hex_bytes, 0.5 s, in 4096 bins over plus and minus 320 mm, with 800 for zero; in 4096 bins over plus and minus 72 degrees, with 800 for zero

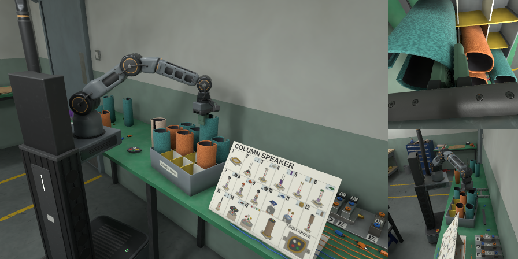R 51 429 1219, 0 100 0, -72 0 -69, 7. Base. Camera 707, 1 36 93, 100 -2 0

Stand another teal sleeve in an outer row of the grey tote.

7FF7FCA20800800800FF3800800800
